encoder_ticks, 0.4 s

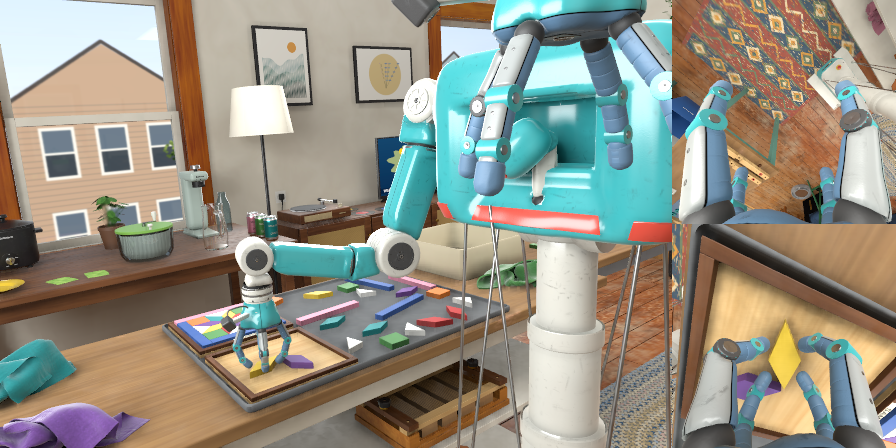R joints 13 5 23 87 0 -102 94, 364 -413 36, 1 1 -100, -41 -91 -1, 44, tips 0 -29 123, 29 0 123, 0 29 123, -29 0 123. L joints 86 55 -62 75 -85 105 -52, 497 292 448, 0 1 -100, -1 -100 -1, 126, tips 0 73 123, 73 0 123, 0 -73 123, -73 0 123. Torso joints 589. Base. Camera 804 466 479, -58 -79 -18, -80 60 -7
2198,2103,2313,3038,2049,893,3122,44,0,-29,123,29,0,123,0,29,123,-29,0,123,3031,2675,1343,2897,1078,3244,1457,126,0,73,123,73,0,123,0,-73,123,-73,0,123,589,0,0,2048

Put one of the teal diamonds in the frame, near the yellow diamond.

2184,2107,2305,3108,2057,836,3132,45,0,-30,123,29,0,123,0,29,123,-29,0,123,3032,2675,1344,2898,1079,3245,1458,126,0,73,123,73,0,123,0,-73,123,-73,0,123,589,0,0,2048
